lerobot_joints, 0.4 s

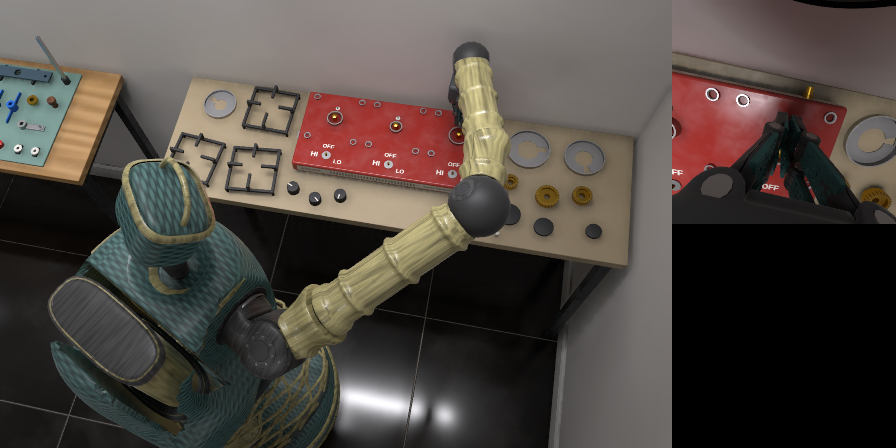R joints 125 26 44 84 -54 -68 16, 854 -167 917, 0 0 -100, 38 -93 0, 3. Torso joints 508. Base. Camera -60 -636 2482, 27 31 -91, 63 -77 -8
{"j1.pos": 124.6, "j2.pos": 25.6, "j3.pos": 43.6, "j4.pos": 84.2, "j5.pos": -53.6, "j6.pos": -68.3, "j7.pos": 16.2, "grip.pos": 3, "t1.pos": 508.1, "forward.pos": 0.0, "left.pos": 0.0, "turn_left.pos": 0.0}

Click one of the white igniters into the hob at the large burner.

{"j1.pos": 124.0, "j2.pos": 25.5, "j3.pos": 43.1, "j4.pos": 84.6, "j5.pos": -53.9, "j6.pos": -67.1, "j7.pos": 16.5, "grip.pos": 0, "t1.pos": 508.1, "forward.pos": 0.0, "left.pos": 0.0, "turn_left.pos": 0.0}
